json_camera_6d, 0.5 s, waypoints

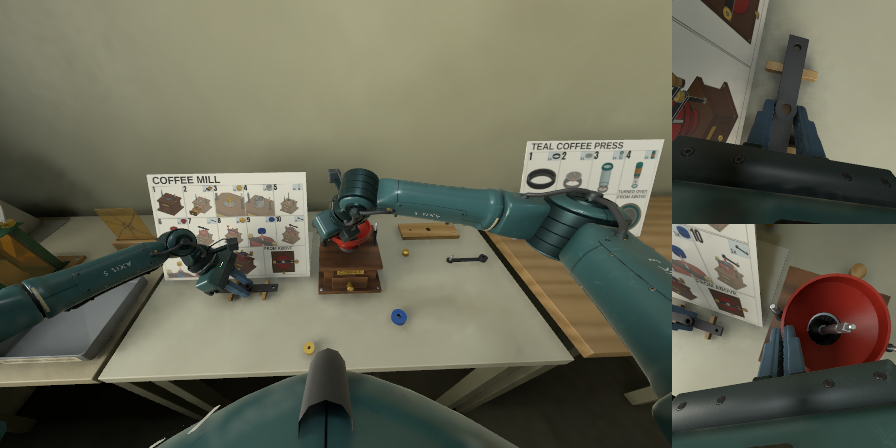R -11 26 552, -23 37 90, 85 -38 37, 3. L -248 176 618, 50 64 59, 3 66 -75, 24. Base. Head -2 41. Camera 558, 0 -75 -66
{"right": {"position": [-0.011, 0.026, 0.552], "rotation": [-0.482, -0.846, 0.227, 0.846, -0.382, 0.373], "gripper": 0.003}, "left": {"position": [-0.248, 0.176, 0.618], "rotation": [0.867, -0.394, -0.306, 0.035, 0.660, -0.751], "gripper": 0.024}, "base": [0.000, 0.000, 0.000], "head": [-0.031, 0.719]}

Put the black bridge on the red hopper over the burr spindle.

{"right": {"position": [-0.010, 0.035, 0.561], "rotation": [-0.482, -0.847, 0.226, 0.846, -0.383, 0.371], "gripper": 0.000}, "left": {"position": [-0.248, 0.176, 0.618], "rotation": [0.867, -0.395, -0.304, 0.035, 0.657, -0.753], "gripper": 0.000}, "base": [0.000, 0.000, 0.000], "head": [-0.030, 0.719]}
